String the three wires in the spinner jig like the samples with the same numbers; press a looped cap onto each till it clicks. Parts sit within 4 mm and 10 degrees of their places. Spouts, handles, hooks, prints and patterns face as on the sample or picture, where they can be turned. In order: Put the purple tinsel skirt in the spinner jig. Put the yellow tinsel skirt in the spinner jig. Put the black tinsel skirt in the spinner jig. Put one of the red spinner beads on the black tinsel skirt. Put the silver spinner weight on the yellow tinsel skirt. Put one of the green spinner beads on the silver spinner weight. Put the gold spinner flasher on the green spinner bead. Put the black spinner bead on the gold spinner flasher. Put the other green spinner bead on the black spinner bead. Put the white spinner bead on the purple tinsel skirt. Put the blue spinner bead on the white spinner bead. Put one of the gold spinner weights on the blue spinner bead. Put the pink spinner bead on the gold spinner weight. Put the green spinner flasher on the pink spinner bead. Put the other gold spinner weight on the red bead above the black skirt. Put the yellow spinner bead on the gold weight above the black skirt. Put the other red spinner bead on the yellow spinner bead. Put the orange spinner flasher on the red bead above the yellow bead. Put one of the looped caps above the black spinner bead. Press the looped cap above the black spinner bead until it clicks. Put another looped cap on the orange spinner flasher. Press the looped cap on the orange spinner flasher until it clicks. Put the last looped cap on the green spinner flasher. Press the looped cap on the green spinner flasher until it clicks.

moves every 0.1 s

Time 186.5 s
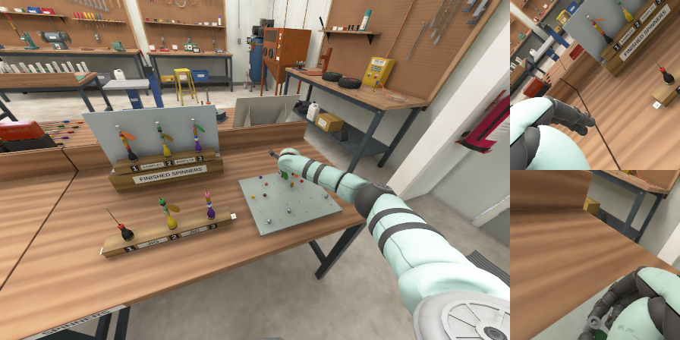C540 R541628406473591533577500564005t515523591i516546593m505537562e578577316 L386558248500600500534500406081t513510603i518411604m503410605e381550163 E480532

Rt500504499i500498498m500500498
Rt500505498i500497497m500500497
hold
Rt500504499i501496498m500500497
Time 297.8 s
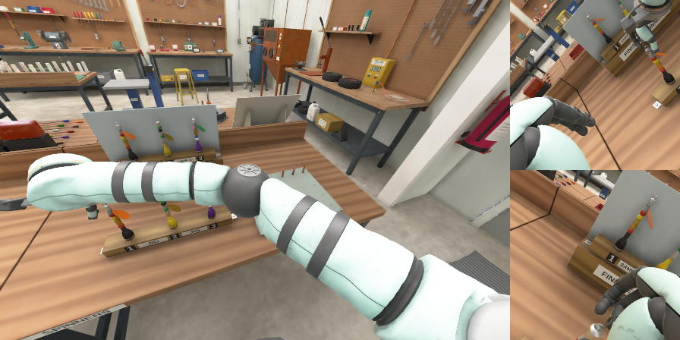C539 R407592317473596493471499596017t514519591i514560592m506536562e500554300 L386558248500600500534500406081t513510603i518411604m503410605e381550163 E480532

R500500496501490495500e497491497
R500501497501493497500e498494497
R501504498501496498500
R501506499e497500497
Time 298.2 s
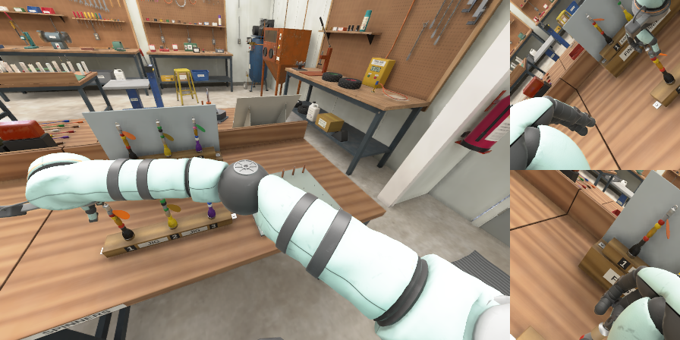C539 R406594316481598491458500591017t514519591i514560592m506536562e500551299 L386558248500600500534500406081t513510603i518411604m503410605e381550163 E480532

R501507500e498499497
R501509500e497500497
R501511500m499501503e498502498
R501513500m499501503e498504498
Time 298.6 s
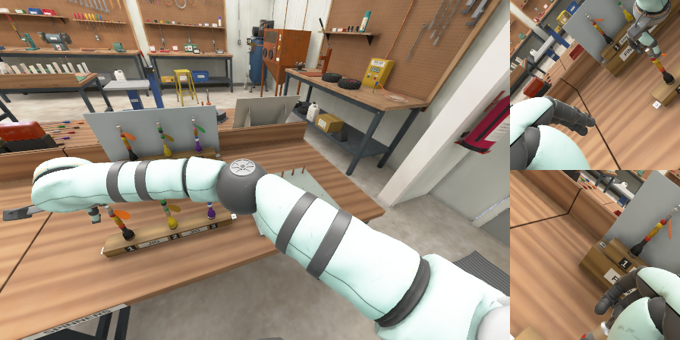C539 R405595317482598493458499591017t514519591i514560592m505537558e499550300 L386558249500600500534500406081t513510603i518411604m503410605e381550164 E480532

hold
R501512499
Rm500499506
Rm500499507
R501510498t500502500i500499500m500499509
